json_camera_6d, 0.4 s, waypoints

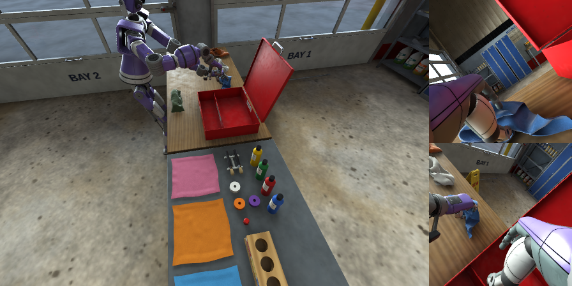R 1 -462 1254, -7 68 73, 86 -33 39, 32, tips 15 14 124, 15 79 125, 6 43 74, -10 40 66. L 86 -522 1520, 53 48 70, -83 46 31, 21, tips 15 -22 124, 16 -72 126, 6 -43 75, -10 -40 66. Base. Camera 1734, -2 -64 -76
{"right": {"position": [0.001, -0.462, 1.254], "rotation": [-0.499, -0.659, 0.563, 0.864, -0.325, 0.385], "gripper": 0.032, "thumb": [0.015, 0.014, 0.124], "index": [0.015, 0.079, 0.125], "middle": [0.006, 0.043, 0.074], "ring": [-0.010, 0.040, 0.066]}, "left": {"position": [0.086, -0.522, 1.520], "rotation": [0.173, 0.750, -0.638, -0.831, 0.459, 0.314], "gripper": 0.021, "thumb": [0.015, -0.022, 0.124], "index": [0.016, -0.072, 0.126], "middle": [0.006, -0.043, 0.075], "ring": [-0.010, -0.040, 0.066]}, "base": [0.000, 0.000, 0.000]}

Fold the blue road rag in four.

{"right": {"position": [0.001, -0.462, 1.254], "rotation": [-0.499, -0.659, 0.562, 0.864, -0.325, 0.385], "gripper": 0.032, "thumb": [0.015, 0.014, 0.124], "index": [0.015, 0.080, 0.125], "middle": [0.006, 0.043, 0.074], "ring": [-0.010, 0.040, 0.066]}, "left": {"position": [0.088, -0.523, 1.521], "rotation": [0.171, 0.751, -0.638, -0.831, 0.458, 0.316], "gripper": 0.016, "thumb": [0.015, -0.025, 0.124], "index": [0.016, -0.067, 0.125], "middle": [0.006, -0.043, 0.074], "ring": [-0.010, -0.040, 0.065]}, "base": [0.000, 0.000, 0.000]}
